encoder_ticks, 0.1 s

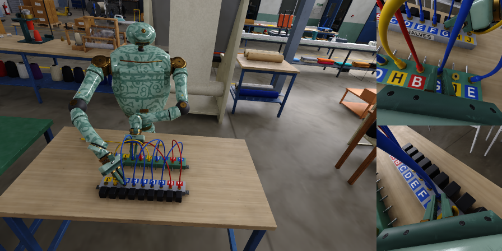R joints 63 28 -75 59 95 -39 -17, 652 -142 59, 49 49 -71, 71 -70 1, 11. L joints 60 3 -96 88 37 -89 110, 475 -90 57, 68 -17 -71, -25 -97 -1, 11. Torso joints 406. Base. Camera 1362 -61 870, -79 25 -56, 25 96 9
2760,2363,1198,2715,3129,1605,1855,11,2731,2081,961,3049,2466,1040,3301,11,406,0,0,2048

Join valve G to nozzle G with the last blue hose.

2759,2365,1201,2714,3134,1604,1848,0,2729,2080,961,3050,2464,1038,3302,0,407,0,0,2048
